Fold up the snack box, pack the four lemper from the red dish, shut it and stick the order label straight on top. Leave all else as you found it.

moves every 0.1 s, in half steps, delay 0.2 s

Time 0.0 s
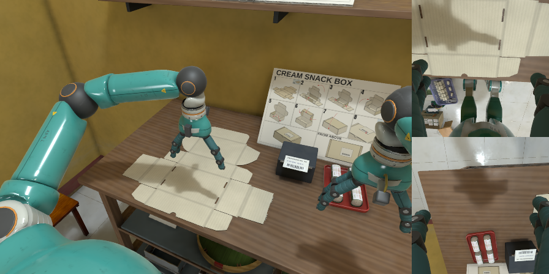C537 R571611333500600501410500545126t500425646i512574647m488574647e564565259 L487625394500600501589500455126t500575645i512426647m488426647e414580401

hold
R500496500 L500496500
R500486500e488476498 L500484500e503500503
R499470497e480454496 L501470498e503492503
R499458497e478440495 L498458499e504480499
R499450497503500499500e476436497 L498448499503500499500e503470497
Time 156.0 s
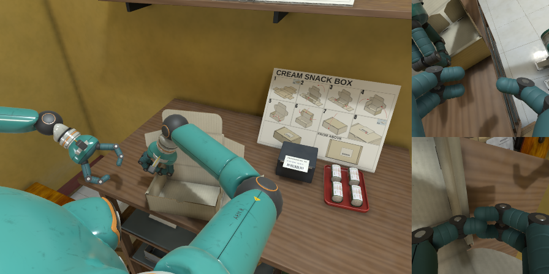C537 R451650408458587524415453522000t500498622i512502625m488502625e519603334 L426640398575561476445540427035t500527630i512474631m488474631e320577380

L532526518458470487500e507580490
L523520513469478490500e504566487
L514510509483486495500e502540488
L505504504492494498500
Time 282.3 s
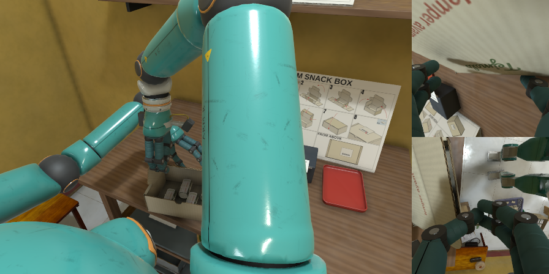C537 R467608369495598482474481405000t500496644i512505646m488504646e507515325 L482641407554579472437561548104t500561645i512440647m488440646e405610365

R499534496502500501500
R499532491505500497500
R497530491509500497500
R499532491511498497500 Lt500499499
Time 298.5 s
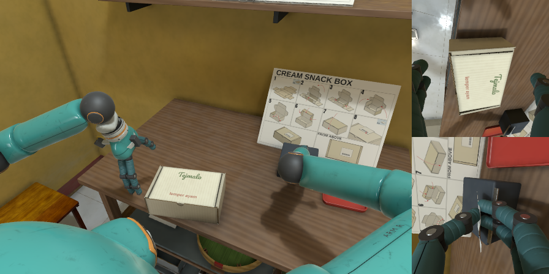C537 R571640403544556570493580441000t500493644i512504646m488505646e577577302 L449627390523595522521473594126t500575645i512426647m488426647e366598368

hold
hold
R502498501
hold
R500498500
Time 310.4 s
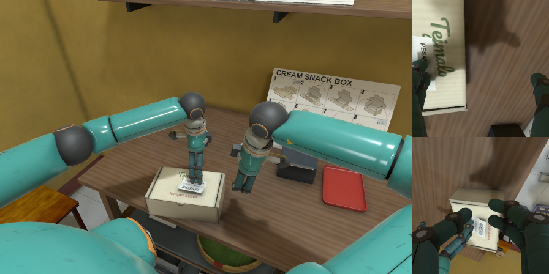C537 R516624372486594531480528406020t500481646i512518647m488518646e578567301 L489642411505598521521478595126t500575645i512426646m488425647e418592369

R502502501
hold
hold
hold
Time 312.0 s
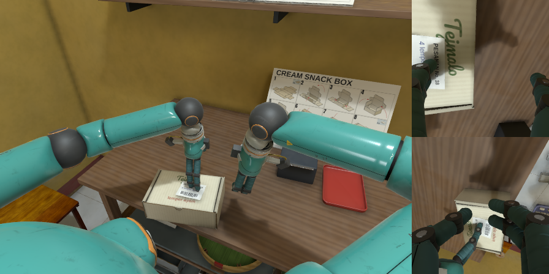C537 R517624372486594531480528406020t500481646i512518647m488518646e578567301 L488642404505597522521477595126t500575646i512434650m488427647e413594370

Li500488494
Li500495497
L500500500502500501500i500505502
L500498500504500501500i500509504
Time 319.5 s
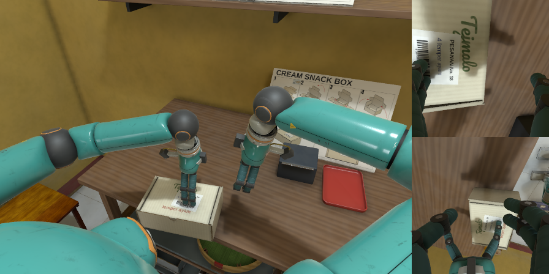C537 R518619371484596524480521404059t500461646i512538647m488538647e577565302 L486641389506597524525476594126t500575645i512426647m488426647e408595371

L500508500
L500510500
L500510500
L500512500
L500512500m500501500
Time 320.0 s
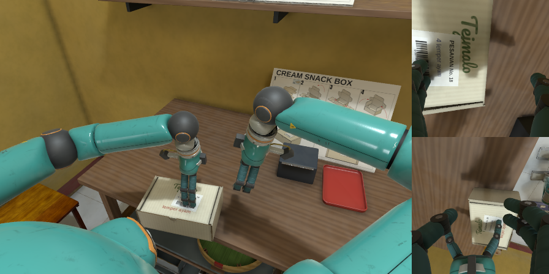C537 R518619371484596524480521404059t500461646i512538647m488538647e577565302 L486642389506597524525476594126t500575645i512426647m488426647e408595371

L503512509
L506510521
L508508528
L509506532i500506502m500505502
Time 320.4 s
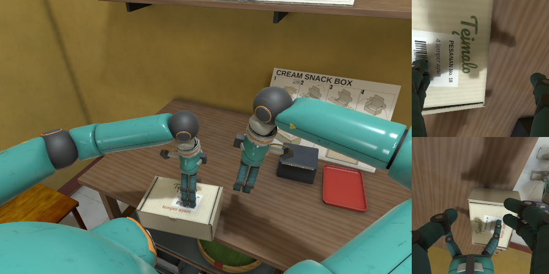C537 R517619371484596524480521404059t500461646i512538647m488538647e577565302 L486643390506597522526477594126t500575645i512424646m488424646e408595371

L509508532m500507503
L507508531i500508503m500508503
L507508531i500509504m500509504
L507508531i500510504m500511504
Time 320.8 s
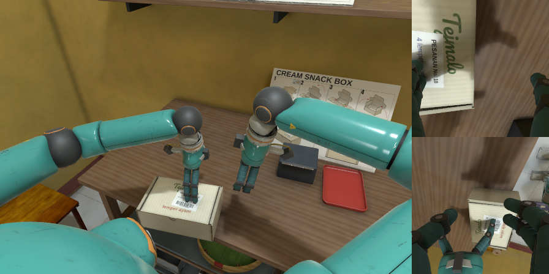C537 R517619371484596524480521404059t500461646i512538647m488538647e577565302 L488643395506598521526478594126t500575645i512421644m488421644e411594371

L505510523i500511504
L502510513i500512504m500512505
Li500512504m500512505
Li500513505m500513505
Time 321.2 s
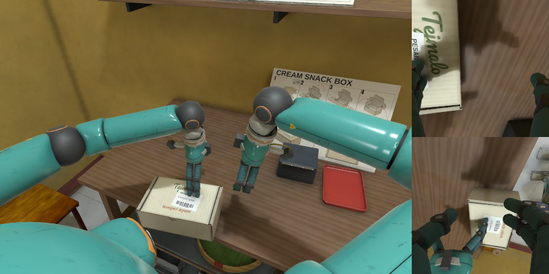C537 R518619371484596524480521404059t500461646i512538647m488538647e577565302 L489643400506598521526479594126t500575645i512422645m488422645e413593370

R500500500 L500510506m500513505
R494502494497508501500 L500504506i500512505m500513505
R486506485496520505500 L500494508i500512505m500513505
R471512472497536510500 L498482506m500511504
R461516458496550513500 L499470502m500506502
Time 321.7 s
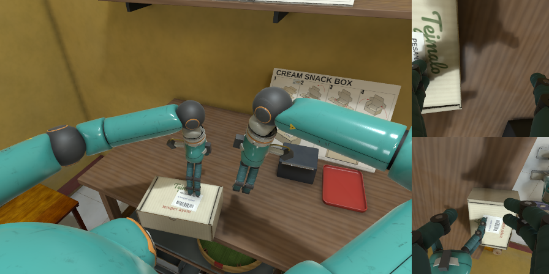C537 R517619370484596524477520405059t500461646i512538647m488538647e577565302 L489642400506598520526479594126t500575646i512427647m488426647e413593370

R453518450495558517500 L501468498i500495498m500495498
R450520447492562518500 L499478497i500491497m500491497
R448522450492564518500 L500492500i500491497m500491497
R447524456492564518500e488516524 Li500495498m500495498
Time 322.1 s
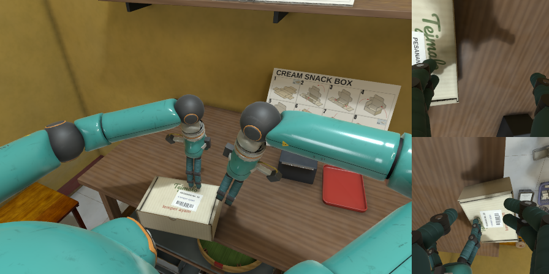C537 R509622362483595527446514417059t500461646i512538647m488538647e578566301 L489637401506597523525476594123t500575646i512435650m488435650e413590371

R441534467492564518500e479526542
R434540477492564518500 L500500500
R428546488492564518500 L499500502
R426550496493560517500 L499500504
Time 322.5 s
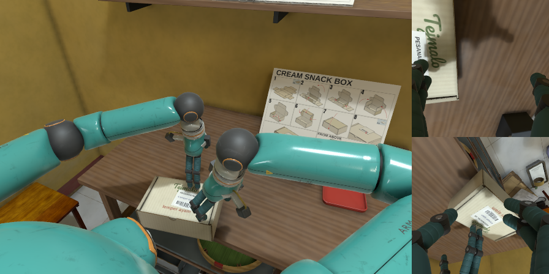C537 R497628353484594530413501451059t500461646i512538647m488538647e575570306 L489636400506597524525476594126t500575645i512426647m488427647e412590371

R435546501496548513500e440624546 L496500507
R447538502496538511500e428690509 L495500509
R457534503497534510500e415700484 L495500511
R460540506498528508500e421646479 L493498517502500501500
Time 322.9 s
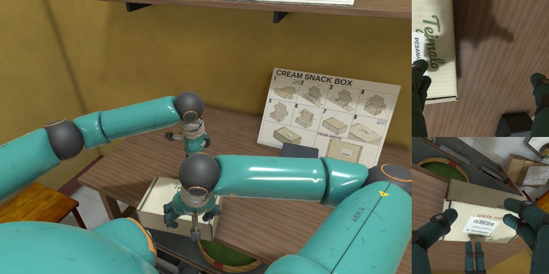C537 R482638352486594532401488491059t500461646i512538647m488538647e564588319 L488636401506597524525476594126t500575645i512426647m488426647e412589372

R461548511501518504500e438588485 L489496522
R466552515501508503500e459550489 L488496526503500499500
R474548517 L488498526503500499500
R485536522 L488498524
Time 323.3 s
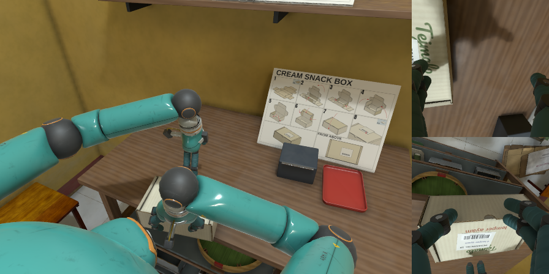C537 R473647353487594532402482511059t500461646i512538647m488538647e548620316 L487635405506597524526475593126t500575645i512426647m488426647e411589372

R494524525 L492498520502500501500
R503512530 L493498515
R509506532 L498500508
R510502535
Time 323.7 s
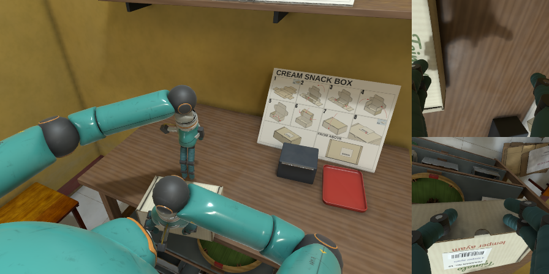C537 R470655357487594532402482512059t500461646i512538647m488538647e544624315 L484634410506596526525473593126t500575645i512426647m488426647e410588372

R511502537
R511500537
R510500537t500499499
R510500537
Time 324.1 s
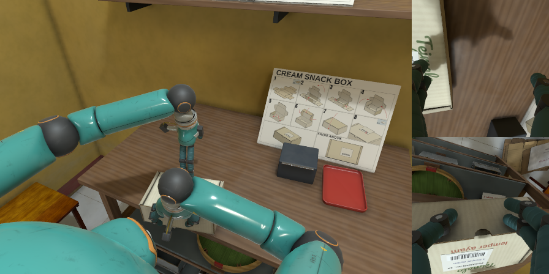C537 R472656365487594532402482512059t500461646i512538647m488538647e544622316 L484634411506596526525473593126t500575645i512426647m488426647e409588373

R510500537m500501499
R510500535
R509500532
R507500525
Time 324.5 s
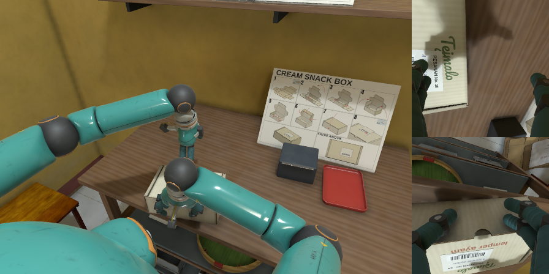C537 R474656372487594532402482512060t500461645i512538647m488538647e544620318 L484634411506596526525473593126t500575645i512426647m488426647e409588373

R505500518
Rt500500501m500500501
hold
hold
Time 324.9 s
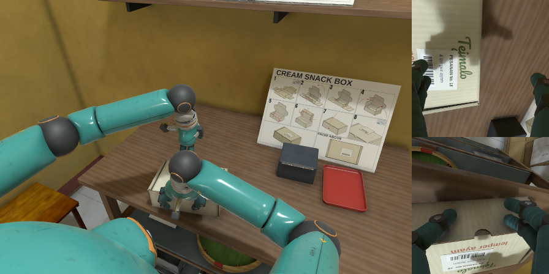C537 R475656378487594532402482512060t500461645i512538647m488538646e544619319 L484634411506596526525473593126t500575645i512426647m488426647e409588373

R498498493 L497506501498498499500
R499492483 L496514501
R506478473 L496524499496496499500
R518464468e525484495 L496528499496496499500
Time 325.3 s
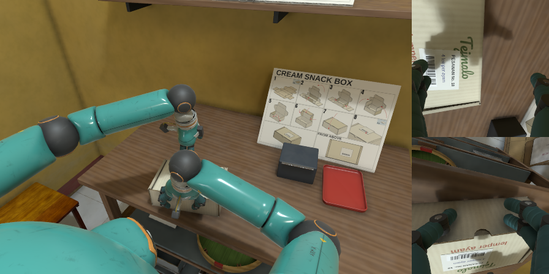C537 R475655378486594533402482512060t500461646i512538647m488538647e544619319 L484635411506596526525473593126t500575645i512426647m488426647e409588373

R531450468 L498524499
R542444471 L500516500
R536454478
R525470487
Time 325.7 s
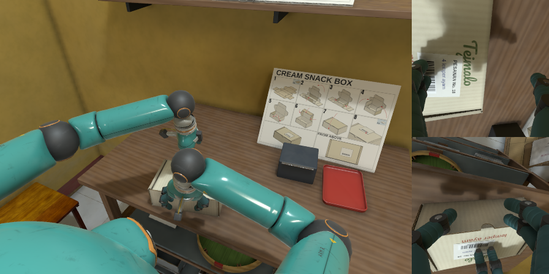C537 R479648371486593533402482512060t500461646i512538647m488538647e549616318 L483640411506597524523475594126t500575645i512426647m488426647e409591372

R512486495499500497500
hold
R498500499
hold
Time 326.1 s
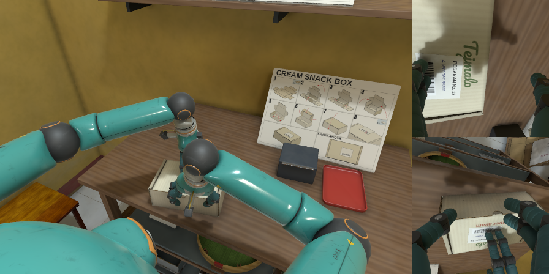C537 R485641368487594533402482512060t500461646i512538647m488538647e554613316 L483641411506597524523475594126t500575645i512426647m488426647e409591372

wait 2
L500504500
L500508500
L500510500
L500510500
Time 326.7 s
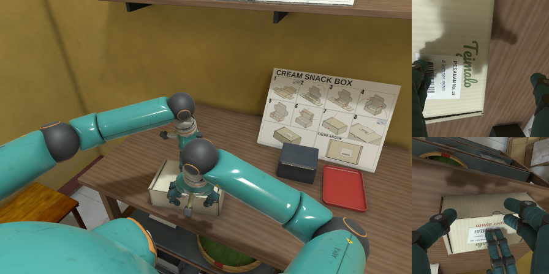C537 R484641368487594532402483512060t500461646i512538647m488538647e553613317 L483641411506597524523475594126t500575645i512426647m488426647e409591372

L500512500
hold
L501512503
L503512511
